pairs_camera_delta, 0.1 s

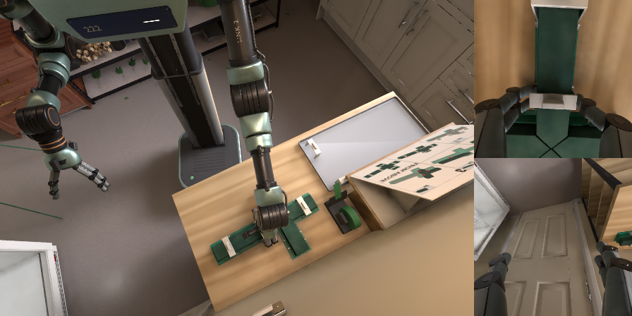R -479 99 750, 12 84 52, 98 -19 8, 126, tips 0 -75 146, 12 74 147, -12 74 147. L 87 248 858, -2 41 91, -45 -82 36, 60, tips 0 39 145, 12 -38 146, -12 -38 146. Base. Camera 943, -7 -36 -93

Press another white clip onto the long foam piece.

R: position x=+0 y=+0 z=+0 index index_x=+0 index_y=+0 index_z=+0 middle middle_x=+0 middle_y=+0 middle_z=+0 | L: position x=+0 y=+3 z=+13 rotation rx=+0.1 ry=+0.1 rz=-0.1 grip=-15 thumb thumb_x=+0 thumb_y=-34 thumb_z=-11 index index_x=+0 index_y=+27 index_z=-7 middle middle_x=+0 middle_y=+27 middle_z=-7 | base forward=+0 left=+0 turn_left=+0.0
